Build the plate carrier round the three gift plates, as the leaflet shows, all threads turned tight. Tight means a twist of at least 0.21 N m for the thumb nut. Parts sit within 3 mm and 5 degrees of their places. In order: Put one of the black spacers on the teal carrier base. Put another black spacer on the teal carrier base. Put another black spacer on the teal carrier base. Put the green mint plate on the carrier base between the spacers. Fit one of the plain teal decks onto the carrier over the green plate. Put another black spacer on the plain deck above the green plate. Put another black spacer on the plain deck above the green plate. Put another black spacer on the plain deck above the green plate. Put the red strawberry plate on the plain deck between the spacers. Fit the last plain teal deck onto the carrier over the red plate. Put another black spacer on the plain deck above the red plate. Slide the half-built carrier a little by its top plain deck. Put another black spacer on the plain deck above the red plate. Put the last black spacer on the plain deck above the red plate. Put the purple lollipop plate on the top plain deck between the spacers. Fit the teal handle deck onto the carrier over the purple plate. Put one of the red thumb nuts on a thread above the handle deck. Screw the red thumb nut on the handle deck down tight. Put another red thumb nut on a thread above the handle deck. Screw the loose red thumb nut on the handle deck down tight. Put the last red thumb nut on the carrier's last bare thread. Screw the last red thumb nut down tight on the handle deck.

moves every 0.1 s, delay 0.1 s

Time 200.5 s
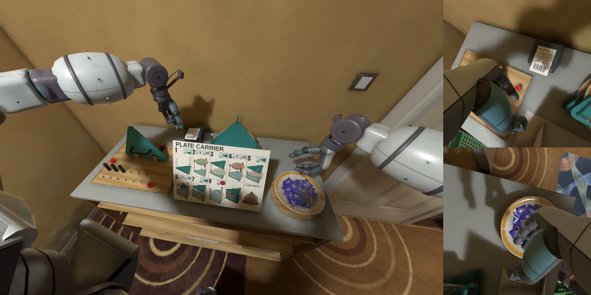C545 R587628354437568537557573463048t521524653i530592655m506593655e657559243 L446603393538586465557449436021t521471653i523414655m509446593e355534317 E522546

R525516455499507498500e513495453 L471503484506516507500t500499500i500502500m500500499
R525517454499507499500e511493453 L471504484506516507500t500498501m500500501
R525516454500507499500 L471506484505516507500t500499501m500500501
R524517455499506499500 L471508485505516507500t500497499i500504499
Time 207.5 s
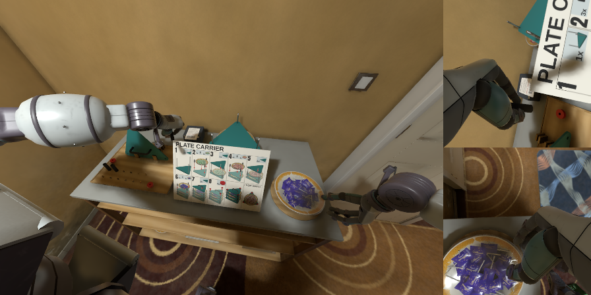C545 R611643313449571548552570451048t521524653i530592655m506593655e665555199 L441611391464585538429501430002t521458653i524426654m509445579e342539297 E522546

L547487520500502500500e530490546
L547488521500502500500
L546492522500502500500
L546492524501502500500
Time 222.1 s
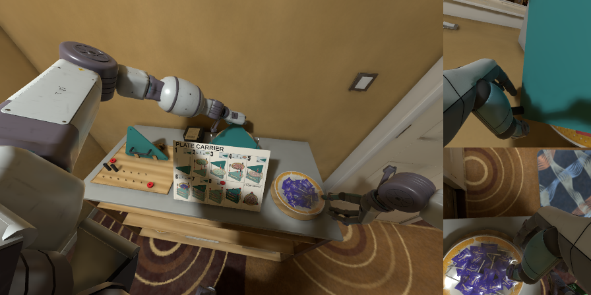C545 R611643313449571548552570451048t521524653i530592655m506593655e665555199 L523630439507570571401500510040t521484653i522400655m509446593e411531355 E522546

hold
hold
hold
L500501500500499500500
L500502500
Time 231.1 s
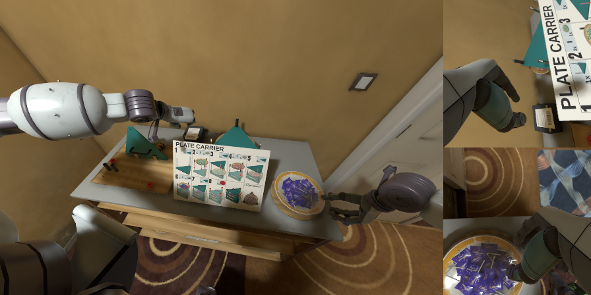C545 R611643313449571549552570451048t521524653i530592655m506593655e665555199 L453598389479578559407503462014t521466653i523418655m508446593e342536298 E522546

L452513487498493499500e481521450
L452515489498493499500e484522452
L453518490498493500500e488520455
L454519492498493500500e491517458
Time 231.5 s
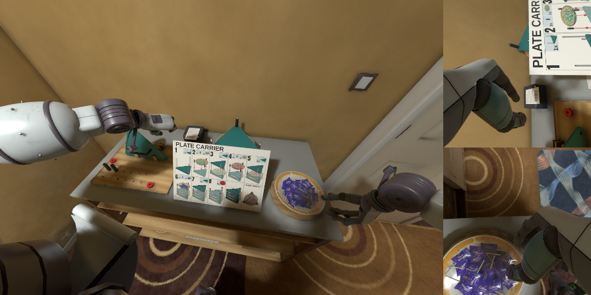C545 R611643313449571549552570451048t521524653i530592655m506593655e665555199 L432604383474580554412503453014t521466653i523418655m508446593e334546276 E522546

L454524494498493500500e493513462
L454525495499493500500e495511464
L455522496499494499500e495508464
L454526494498494499500e497506468
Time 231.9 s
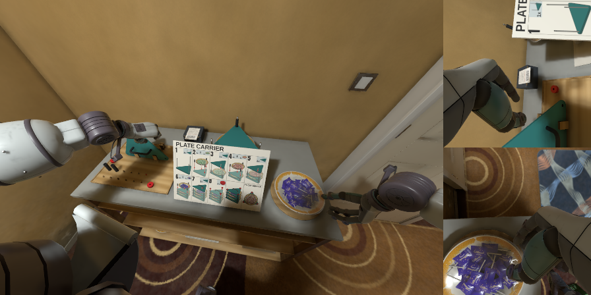C545 R611643313449571549552570451048t521524653i530592655m506593655e665555199 L412614381469581550417503445014t521466653i523418655m508446593e331552259 E522546

L455524495499494500500e498505471
L455523495499494500500e500504476
L455525495498493500500e500503479
L455525495498493499500e500502480
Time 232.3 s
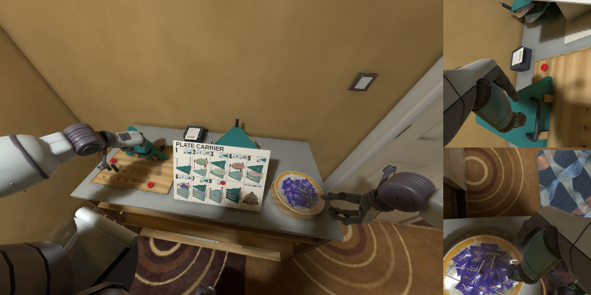C545 R611643313449571549552570451048t521524653i530592655m506593655e665555199 L392625378466583545422502437014t521466653i523418655m508446593e330554246 E522546

L455524495499494499500e501501484
L454524495499494500500e500500485
L455525495499494500500e500499488
L456524495499494500500e500498491
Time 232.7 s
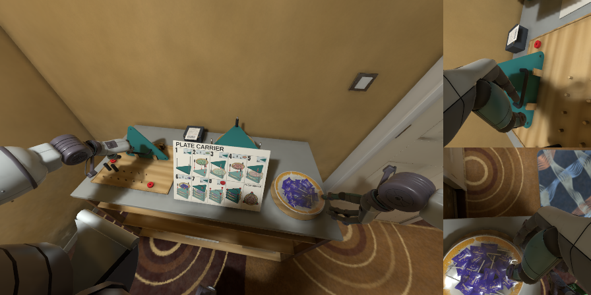C545 R611643313449571549552570451048t521524653i530592655m506593655e665555199 L372636376463584540429502430014t521466653i523418655m508446593e330555239 E522546

L458523495498494500500e500498494
L463519497499495500500e500500496
L474514498499496500500
L485508498
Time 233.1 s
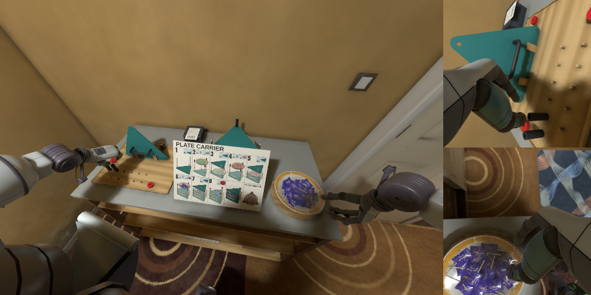C545 R611643313449571549552570451048t521524653i530592655m506593655e665555199 L354646374461585535434501425014t521466653i523418655m508446593e330554236 E522546

L493504499500499500500
hold
hold
hold
hold
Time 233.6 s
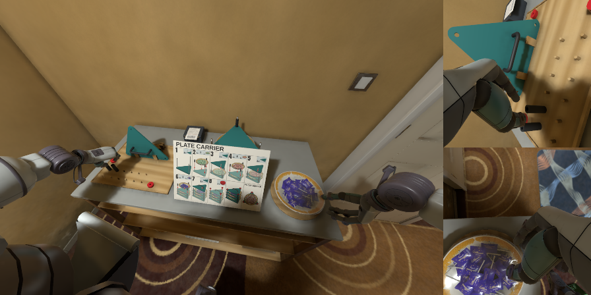C545 R611644313449571549552570451048t521524653i530592655m506593655e665555199 L352647374460585534435501424014t521466653i523418655m508446593e330553236 E522546

L499505499
L500511498499499500500
L500518499
L500520500
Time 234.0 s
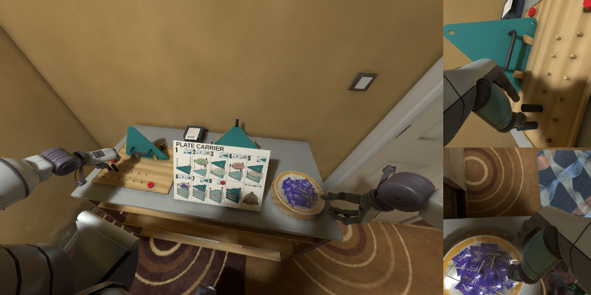C545 R611644313449571549552570451048t521524653i530592655m506593655e665555199 L352650373460585533436500423014t521466653i523418655m508446593e330554236 E522546

L500519500e502512501
L500513500
L500507500
hold
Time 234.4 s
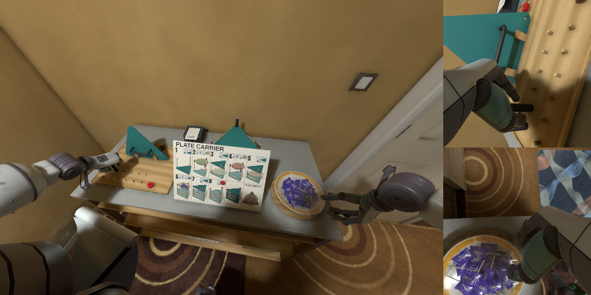C545 R611643313449571548552570451048t521524653i530592655m506593655e665555199 L351657373460585533436500423014t521466653i523418655m508446593e331559237 E522546

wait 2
Lt500497500i500502500
Lt500494500i500505500
hold
Lt500495500i501505500
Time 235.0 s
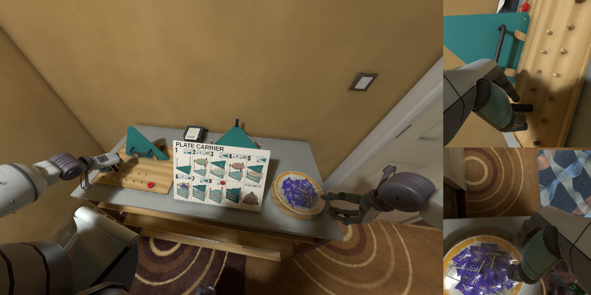C545 R611643313449571549552570451048t521524653i530592655m506593655e665555199 L351657373460585533436500423010t521463653i523420655m508446593e331559238 E522546

Lt500495500i501505500
Lt500495500i501505500
Lt500498499i500502499
Lt501495498i501505498m500500498
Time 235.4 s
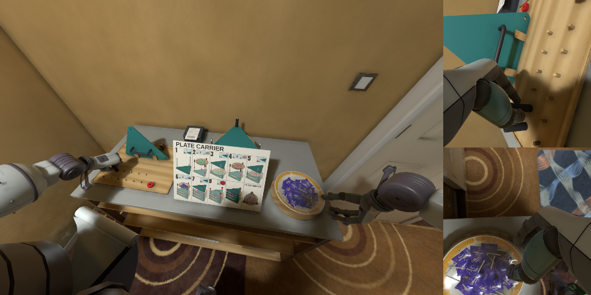C545 R611643313449571549552570451048t521524653i530592655m506593655e665555199 L351657373460585533436500423003t521459654i524424655m508446593e331559238 E522546

Lt501492497i501508497m500501496
Lt501491497i501509497
L500499500m500500496
L500494500i501508498m500500496
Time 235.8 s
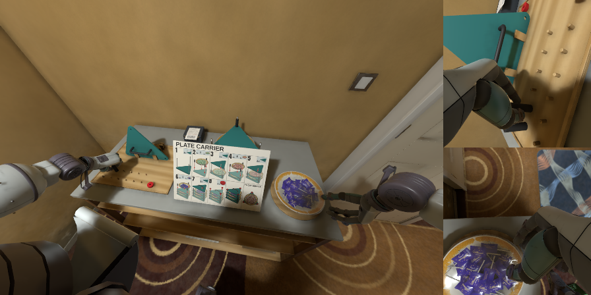C545 R611643313449571549552570451048t521524653i530592655m506593655e665555199 L351658373460585533436500423002t521458653i524425654m508446590e331559238 E522546

L501486500m500500496
L505474500500499500500t502491498m500500496
L511464501500496500500e501502488
L524462501500493500500m500500496e504517488
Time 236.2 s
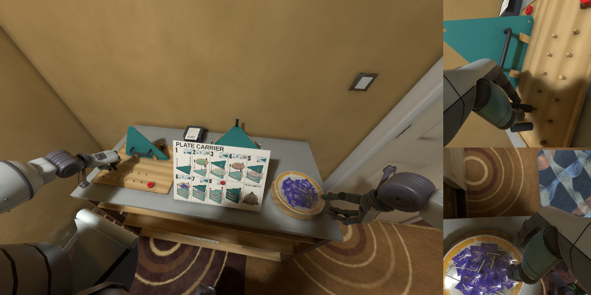C545 R611643313449571549552570451048t521524653i530592655m506593655e665555199 L352651373460585533437500423002t521458653i524425655m509446585e330556236 E522546

L535464502500489501500e505524496
L541465504500487501500m500500497e505525507
L542467505500487500500m500499497e504519518
L542467505500487500500e502512526
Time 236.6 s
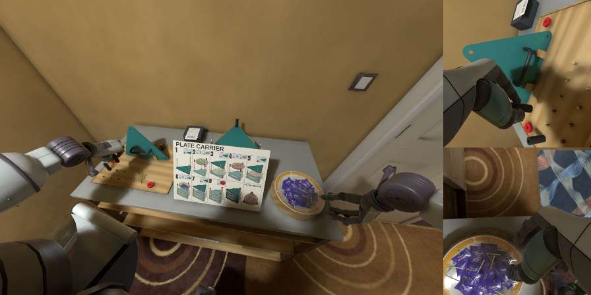C545 R611643313449571549552570451048t521524653i530592655m506593655e665555199 L365635374455585527449500414002t521458653i524425655m509446581e332564235 E522546

L542468503500487501500e499494538
L542467503500487501500e495469550
L543468504499487500500e495453559
L545468505499487500500e500457563
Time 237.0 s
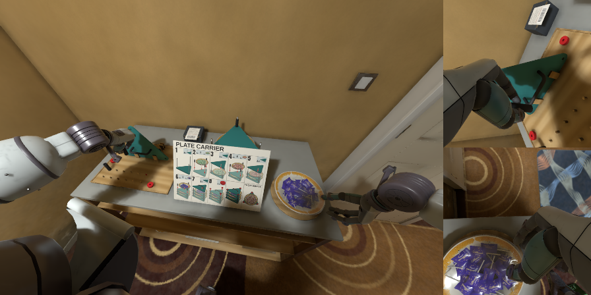C545 R611643313449571548552570451048t521524653i530592655m506593655e665555199 L383621374451585518466501406002t521458653i524425655m509445579e331562249 E522546

L546471505499487501500e507463567
L546472505500487501500e513465571
L548476505499488501500
L550479505499488501500
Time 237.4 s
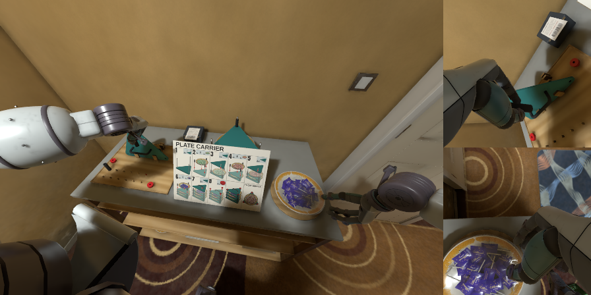C545 R611643313449571549552570451048t521524653i530592655m506593655e665555199 L402607376449585509485501401002t521458653i524425655m509445579e334545277 E522546

L551481507499488500500
L552485507499489500500
L552488507499490501500e547469568
L553493507499490501500
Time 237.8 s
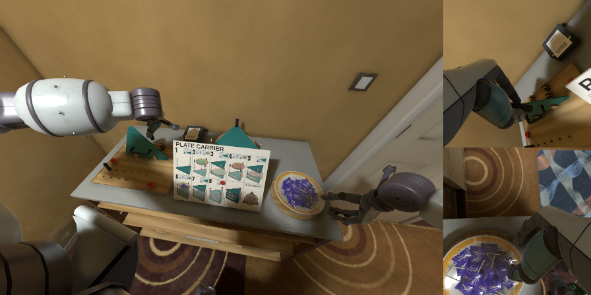C545 R611643313449571548552570451048t521524653i530592655m506593655e665555199 L424599378448586500502501400002t521458653i524425655m509445579e347533306 E522546

L554495508499490501500e557472560
L554499507499491500500e559476553
L553501508499492500500e558483546
L552506508499493500500e557491541
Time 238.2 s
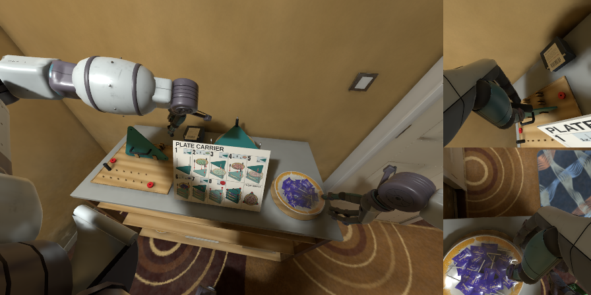C545 R611643313449571549552570451048t521524653i530592655m506593655e665555199 L447596380448585492517501401002t521458653i524425655m509445579e370521332 E522546

L552507508500494500500e557495536
L551508508500494500500e557497531
L551510508500494500500e560489527
L547509507500494500500e557489522
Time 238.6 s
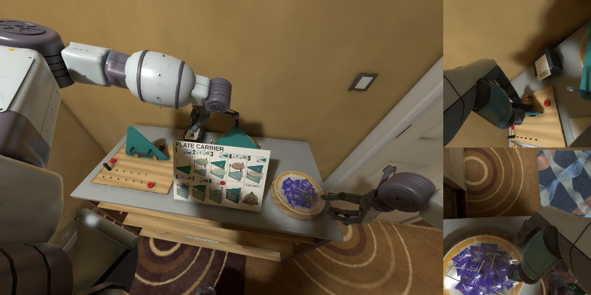C545 R611643313449571548552570451048t521524653i530592655m506593655e665555199 L469599384449585486527500404002t521458653i524425655m509445579e396518348 E522546

L542508506500495500500e550491516
R500499500 L530506505500497499500e537490509
L517503503501498499500e523490504
L506502501
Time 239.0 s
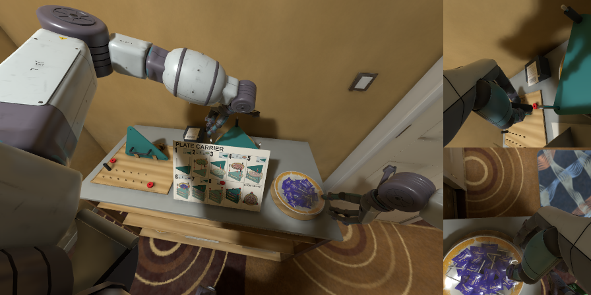C546 R611643313449571549552570451048t521524653i530592655m506593655e664555199 L487603386450585482534500406002t521458653i524425655m509445579e417513355 E522546

L502500500
hold
hold
hold
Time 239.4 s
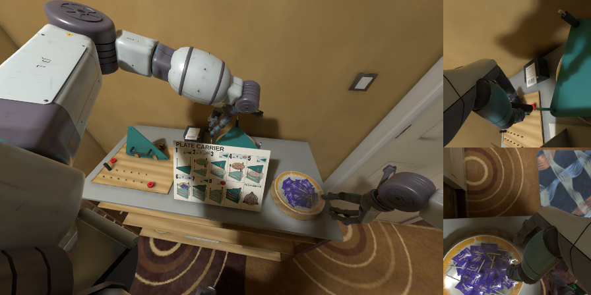C545 R611643313449571549552570451048t521524653i530592655m506593655e665555199 L489603387451585482535501406002t521458653i524425655m509445579e421512356 E522546

L499503499502500500500
L499507498504500500500
L499509498504500501500
L499509499
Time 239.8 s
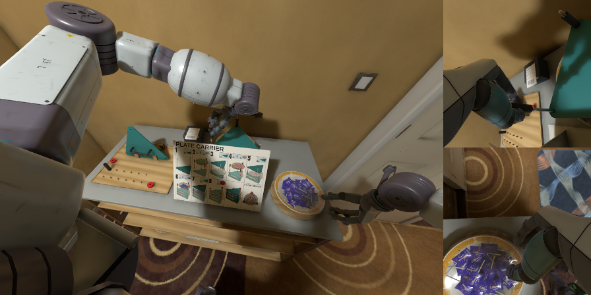C545 R611643313449571549552570451048t521524653i530592655m506593655e665555199 L489605387451586484535503407002t521458653i524425655m509445579e420513356 E522546

L500510499
L500512500
L500520500e505508503
L500529500e507513504
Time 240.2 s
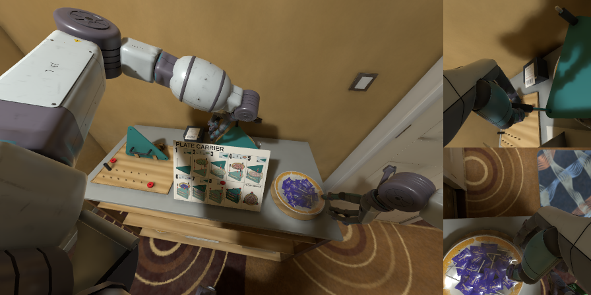C545 R611643313449571549552570451048t521524653i530592655m506593655e665555199 L489609386450585486535505407002t521458653i524425655m509445579e422516357 E522546

L500531500e507516504
L500525500e505513503
L500519500e503510502
L499514500e502508501
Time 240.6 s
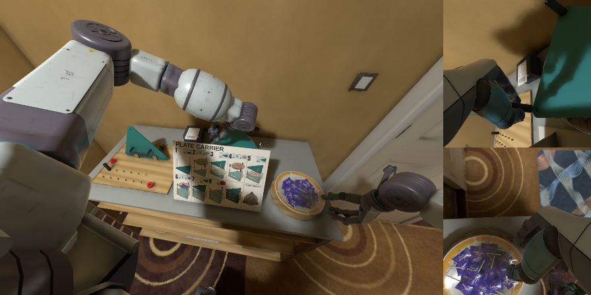C546 R611643313449571549552570451048t521524653i530592655m506593655e665555199 L489621386450585486535505407002t521458653i524425655m509445579e425521358 E522546

L500506500
L500502499
hold
hold
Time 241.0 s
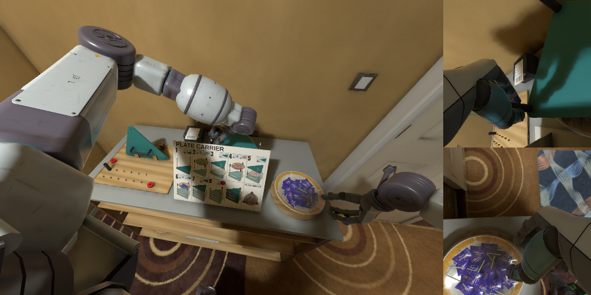C545 R611643313449571549552570451048t521524653i530592655m506593655e665555199 L489625386450586486535505407002t521458653i524426655m509445579e426524359 E522546

Lt500504500i500497500m500499500
Lt501504500
hold
Lt500504500i499497500
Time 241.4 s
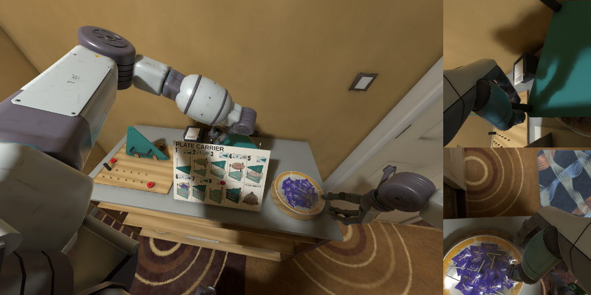C545 R611643313449571549552570451048t521524653i530592655m506593655e665555199 L489625386450586486535505407007t522461653i524423655m509444579e425524359 E522546

Lt499505500i501497500
Lt498506500
Lt499504500i501497500
Li501497500
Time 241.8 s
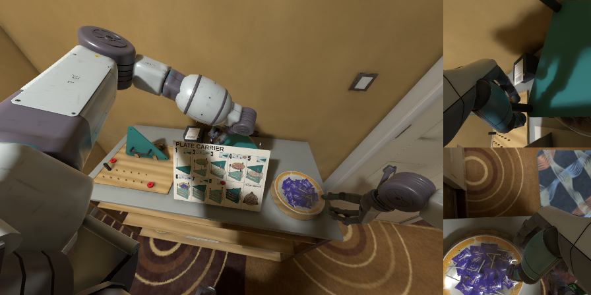C545 R611643313449571549552570451048t521524653i530592655m506593655e665555199 L489625386450586486535505407014t521467653i525420655m509444579e425524359 E522546

Li501497500
Li501498500
Li502499500
hold
L500499500
L500494500i502500500
